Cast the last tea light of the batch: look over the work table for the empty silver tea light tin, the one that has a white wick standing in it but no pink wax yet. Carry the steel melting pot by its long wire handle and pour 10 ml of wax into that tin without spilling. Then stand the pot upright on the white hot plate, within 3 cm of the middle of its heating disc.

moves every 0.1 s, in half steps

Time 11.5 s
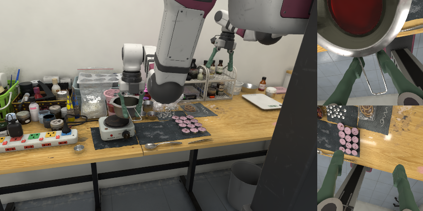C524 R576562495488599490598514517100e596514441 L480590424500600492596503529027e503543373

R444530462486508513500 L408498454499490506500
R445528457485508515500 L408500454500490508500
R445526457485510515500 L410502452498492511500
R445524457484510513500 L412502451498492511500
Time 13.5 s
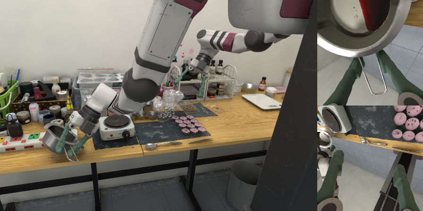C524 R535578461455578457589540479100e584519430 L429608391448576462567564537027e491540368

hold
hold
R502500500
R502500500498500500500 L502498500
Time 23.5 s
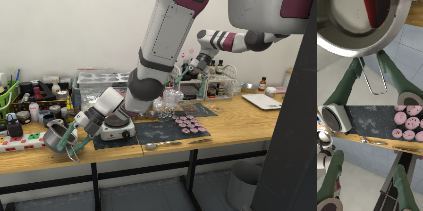C524 R535578461455578456589540479100e584518431 L429607391439567458559574532026e494541372

hold
hold
hold
hold
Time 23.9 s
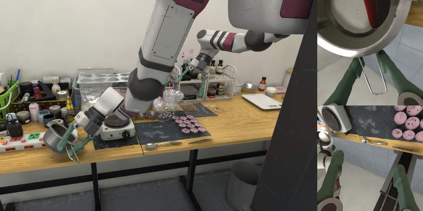C524 R535578461455578456589540479100e584518431 L429607391439567458559574532026e494541372

hold
hold
hold
hold
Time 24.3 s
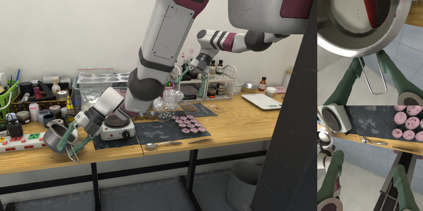C524 R535578461455578456589540479100e584518431 L429607391439567458559574532026e494541372

hold
hold
hold
hold
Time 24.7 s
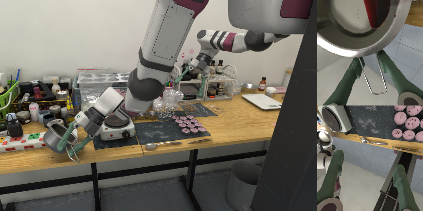C524 R535578461455578456589540479100e584518431 L429607391439567458559574532026e494541372

hold
hold
hold
hold
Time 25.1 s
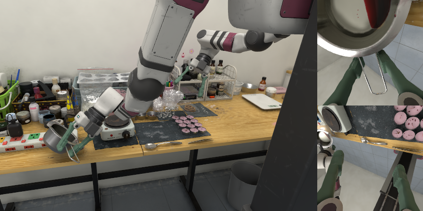C524 R535578461455578456589540479100e584518431 L429607391439567458559574532026e494541372

hold
hold
hold
hold
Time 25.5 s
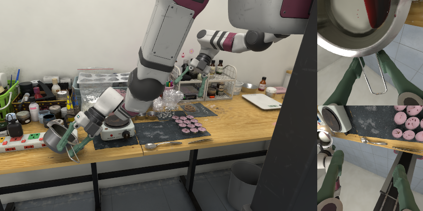C524 R535578461455578456589540479100e584518431 L429607391439567458559574532026e494541372

hold
hold
hold
hold
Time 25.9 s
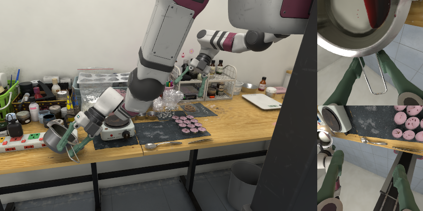C524 R535578461455578456589540479100e584518431 L429607391439567458559574532026e494541372

hold
hold
hold
L500494498503500495500
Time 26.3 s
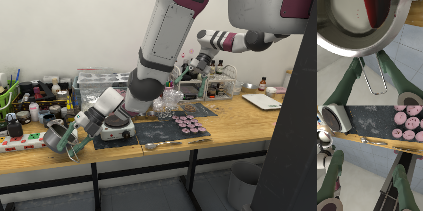C524 R535578461455578456589540479100e584518431 L429607391439567458559574532026e494541372

L498488498506498489500
L496482499509498484500
L496476499512498479500
L498474498516498475500
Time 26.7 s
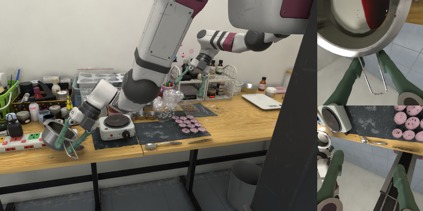C524 R535578461455578456589540479100e584518431 L429604391448577463567564537026e490540366

L500472502517496472500
L503470506517494470500
L508470509517492470500
L513470516517490472500
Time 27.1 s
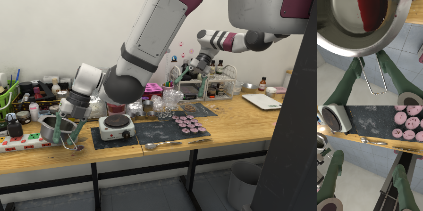C524 R535578461455578456589540479100e584518431 L429598392468590472578542547026e481537358

L521472523518486474500
L532474531518482476500
L542476539516478479500
L550480548515474481500
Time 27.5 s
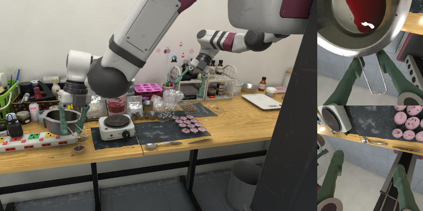C524 R535578461455578456589540479100e584518431 L435593397486597480578524559026e475533357

L557484556514472485500
L565488565512470488500
L568490569510468490500
L569492573509468494500
